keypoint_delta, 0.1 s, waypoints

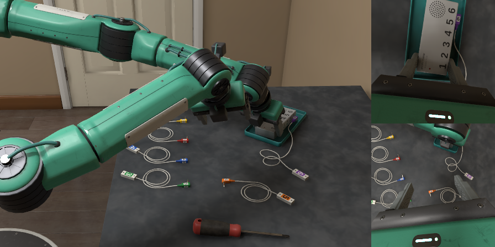R 83 552 867, 24 80 55, 97 -21 -12, 88. L 221 714 1058, 32 88 35, 80 -6 -59, 60. Camera 739, -1 55 84, 100 1 0

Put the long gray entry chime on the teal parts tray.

R500500500500501498500501498 L499500499510498496494500508
